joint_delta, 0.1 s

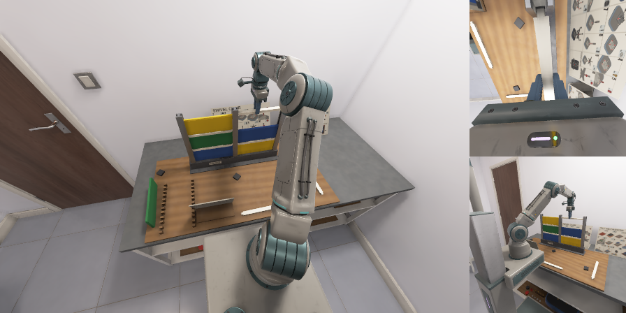R joints 26 42 29 63 -20 79 -90, 671 -116 401, 0 0 -100, 100 1 0, 19. Torso joints 607. Base. Head -11 49. Camera 0 135 855, 64 -13 -76, -20 -98 0

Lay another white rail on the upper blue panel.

R503513494545494445508481 B500500500 E501500
